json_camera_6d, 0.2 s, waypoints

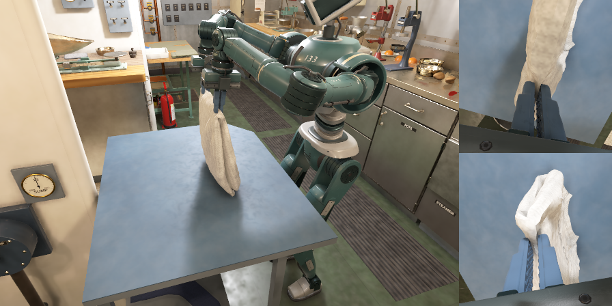R -90 -236 1056, -10 86 50, 96 -6 29, 8. L -36 -141 896, -11 86 50, 95 -5 30, 5. Base. Camera 1490, 0 -85 -52
{"right": {"position": [-0.090, -0.236, 1.056], "rotation": [-0.278, -0.503, 0.819, 0.955, -0.057, 0.290], "gripper": 0.008}, "left": {"position": [-0.036, -0.141, 0.896], "rotation": [-0.288, -0.506, 0.813, 0.951, -0.052, 0.305], "gripper": 0.005}, "base": [0.000, 0.000, 0.000]}

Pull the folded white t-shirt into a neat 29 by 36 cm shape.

{"right": {"position": [-0.070, -0.259, 1.048], "rotation": [-0.278, -0.504, 0.818, 0.958, -0.081, 0.276], "gripper": 0.008}, "left": {"position": [-0.015, -0.165, 0.890], "rotation": [-0.287, -0.507, 0.813, 0.953, -0.065, 0.296], "gripper": 0.002}, "base": [0.000, 0.000, 0.000]}
